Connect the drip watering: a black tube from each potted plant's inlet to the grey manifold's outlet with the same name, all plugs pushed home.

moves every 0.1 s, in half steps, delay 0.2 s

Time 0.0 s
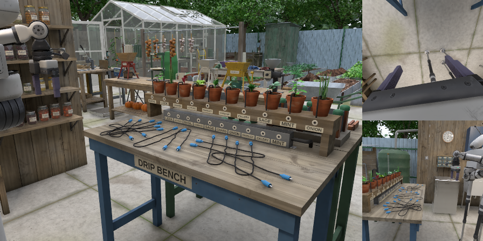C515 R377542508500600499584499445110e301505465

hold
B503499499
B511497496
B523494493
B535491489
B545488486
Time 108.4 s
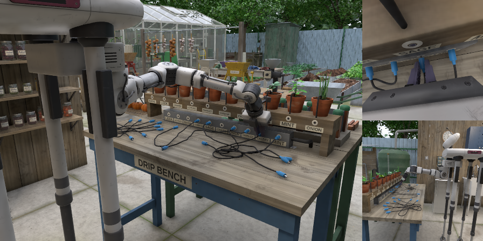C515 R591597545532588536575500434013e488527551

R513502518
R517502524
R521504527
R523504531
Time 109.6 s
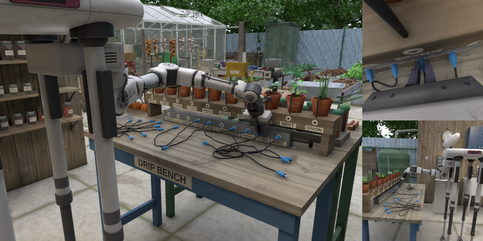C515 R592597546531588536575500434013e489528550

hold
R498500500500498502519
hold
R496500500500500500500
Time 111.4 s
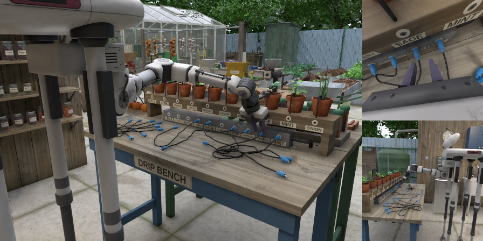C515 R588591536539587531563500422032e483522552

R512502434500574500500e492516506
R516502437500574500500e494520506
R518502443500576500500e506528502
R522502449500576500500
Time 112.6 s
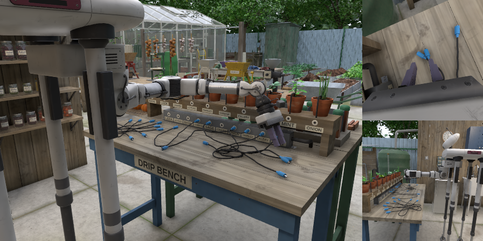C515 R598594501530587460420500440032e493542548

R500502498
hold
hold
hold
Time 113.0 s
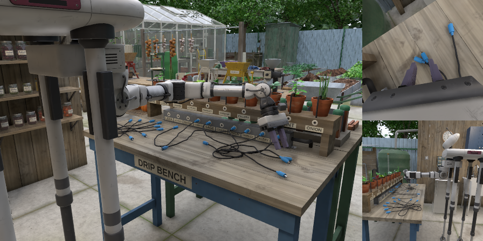C515 R599595498525586456413500450032e497544546

R511506482504486502489
R523512463506470502500
R529516453506460504500e527472481
R527520453504460504500
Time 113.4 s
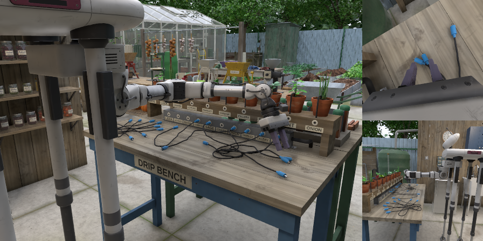C515 R600597496527587460417500444032e497544546

R519526469504472504500
R508532488502488502500
R498528502
R490520508
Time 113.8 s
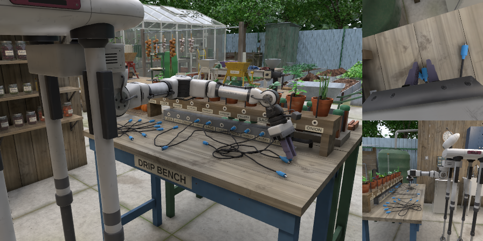C515 R605602488533590470433500426021e503540542

R486510512
R482504515
R481500519e478492517
R481500519
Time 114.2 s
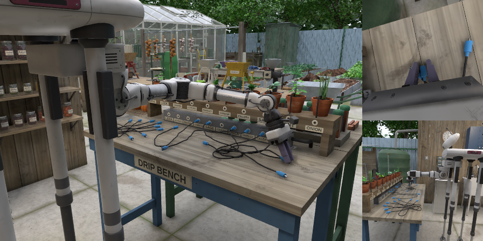C515 R603605490533589470433500426021e501542543

R486500510
R496500504500500500480
hold
hold
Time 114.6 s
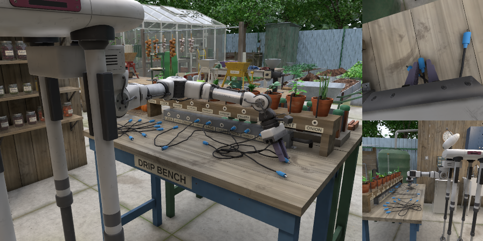C515 R600605493533589470433500426021e497541546

hold
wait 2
R500492500
R500478500
R502452500500494500500
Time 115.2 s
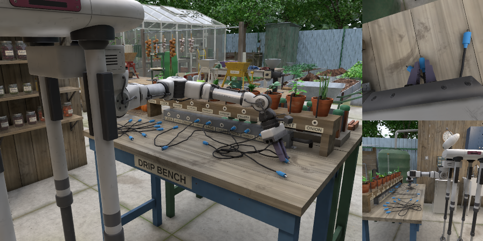C515 R600605493533589470433500426013e497541546

R504428500500488500500e498458500
R510404502500480500500e498436496
R516392504498468498500e500430492
R524396503498454498500e504426484
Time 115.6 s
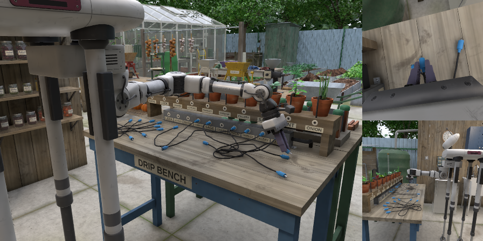C515 R600593493535589472437500422013e497536546

R528414505500444498500e511428476
R534442507500432498500e517434467
R536470511498424496500e527444459
R536488511498420496500e535456453
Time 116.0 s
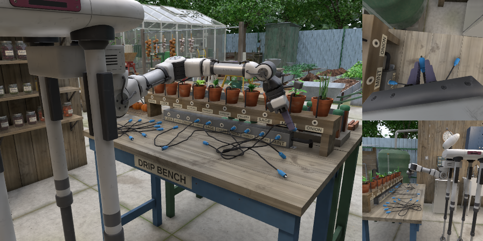C515 R606573494544589486469500405013e498521543

R534496511500420496500e547488453
R534498511502418496500
R532502511500420496500
R532504515500428498500
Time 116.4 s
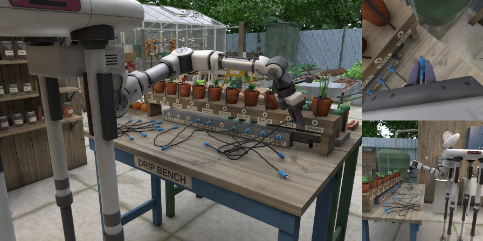C515 R613571497546588513528500404013e505513533

R533508519502440498500
R533516525502458498500
R531522529500476500500e527520465
R523520527500490500500
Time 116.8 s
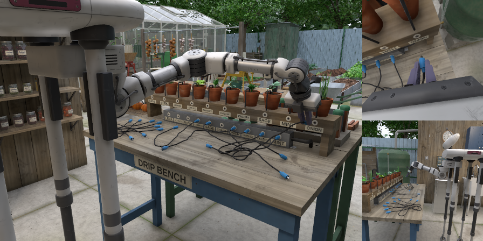C515 R621572500535587535570500429013e517514520

R515512518
R508506508
R504502502
hold
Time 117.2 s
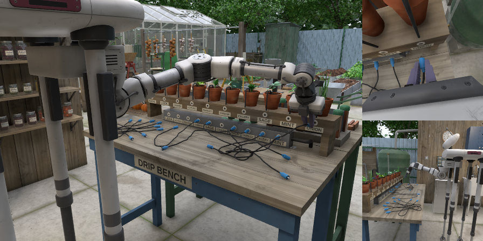C515 R625575505533587538575500434013e521518515

hold
hold
R508500504518500485500
R518498509533500471500
R520498513535500469500e500486494
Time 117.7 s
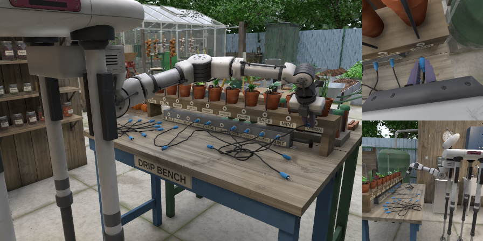C515 R626575505534586539575500434013e521519515

R520498515529498473500e504492490
R518498515e504500492
R514500516506500496500
R512500516
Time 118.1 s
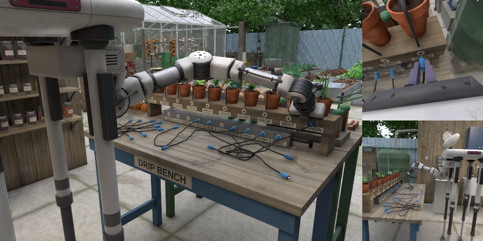C515 R630575508550566557575500434013e521516514

R512500512
R510500512
hold
hold
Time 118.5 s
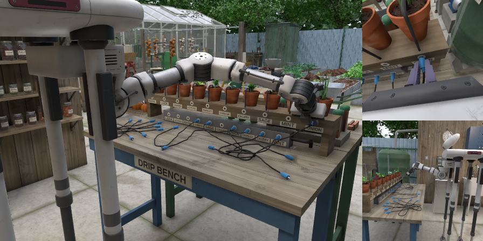C515 R631575510549565558576501435013e522518513

R512502512
R514502516
R517502518
R514502516
R514502516
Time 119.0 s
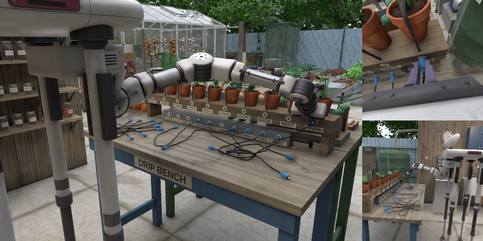C515 R632575511549565558576501434013e522518513

hold
hold
R512502514
R506502506
R500502498
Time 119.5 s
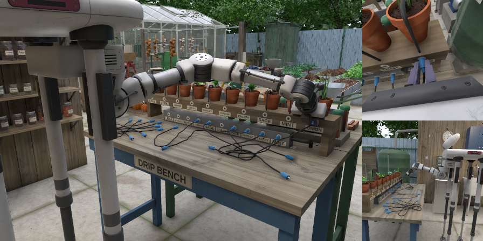C515 R632575511549565557575501434013e522518513

R498500496
hold
R498500498498500500500
hold
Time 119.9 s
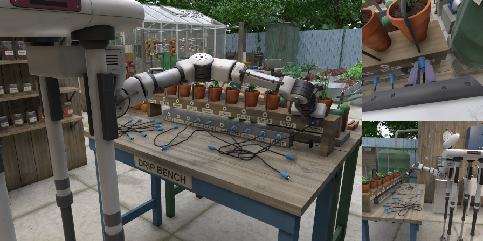C515 R632575511550564558575500434013e522518513

R498500496500500500518
hold
hold
hold
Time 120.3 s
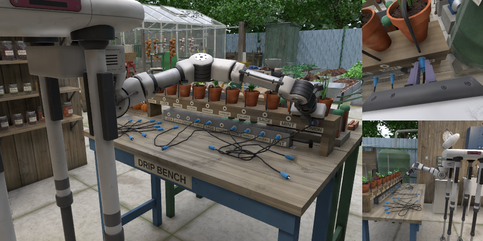C515 R632575511550564558575500434013e522518513

hold
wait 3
R498500496
hold
hold
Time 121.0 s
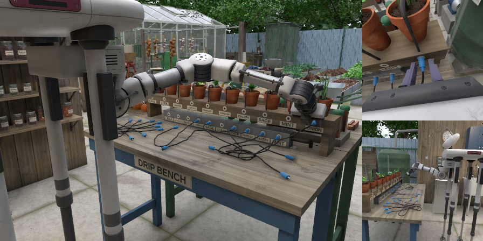C515 R632575510551564558575500434031e522518513

hold
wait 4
R496494496
R490486488e494482500
R481474481498506500500e486470508
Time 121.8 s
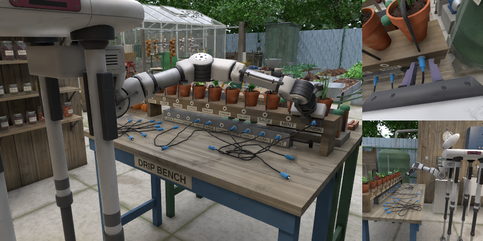C515 R632575510550564558575500434031e522518513

R475468475498514502500e477470523
R473476475496532504500e462486553
R473486475494550508500e446492574
R469498477494566510500e437514590
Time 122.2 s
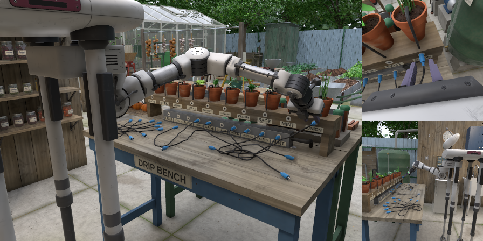C515 R628570506554566553570500428031e519513516

R465504475494576512500e431528592
R461506475496580514500e430526580
R459506473498582514500e438520562
R457506473498582514500
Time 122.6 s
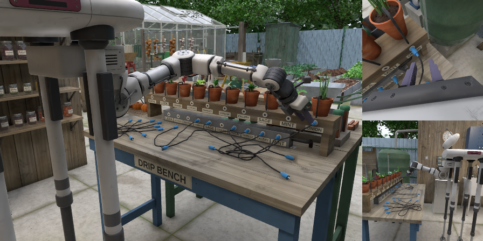C515 R620569501566572519527500404031e506515533

R459506479500582514500
R464508487502582514500
R466516491504582514500
R466540493506580512500e512564502
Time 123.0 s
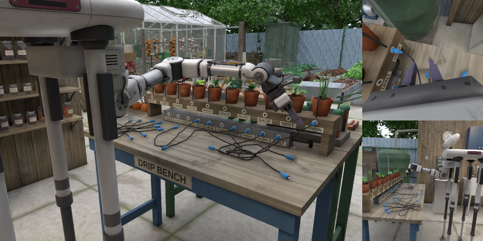C515 R611570496558579481468501405031e496521545

R466566495508576510500e518558493
R468588497508566508500
R472598497508554506500
R480580497506538504500
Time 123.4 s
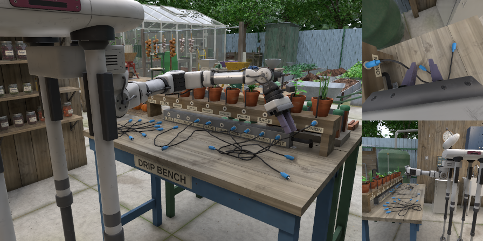C515 R604580494533584458422500438031e497535546

R488552498504522502500e506520494
R494524500e502504498
R498506500502502500500
hold
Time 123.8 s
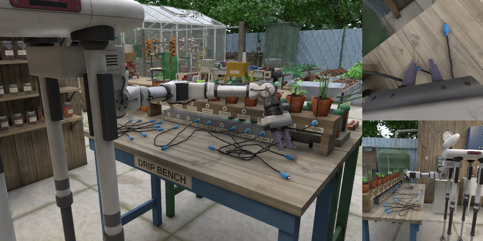C515 R600595494521586454409500459031e500545543

hold
hold
R502482500500496500500
R502460500500490500500
R500428502500482500500
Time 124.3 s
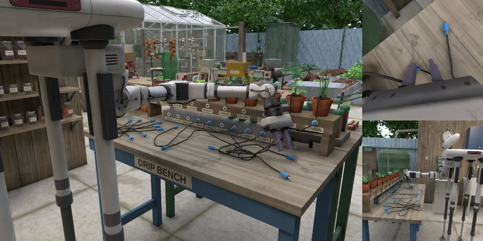C515 R600596494520587454409500459031e500545543

R500406502500470500500e486442510
R502408506500454500500e476426513
R504424508500442500500
R504456510500430500500
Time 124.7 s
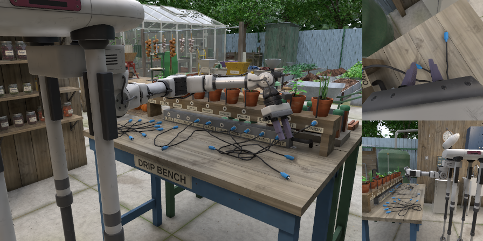C515 R600582494526587458415500447031e498537545

R502488510500424498500e476436503
R500526512498424498500e486448496
R500552512498430500500e500464490
R500580510498444500500e514492490
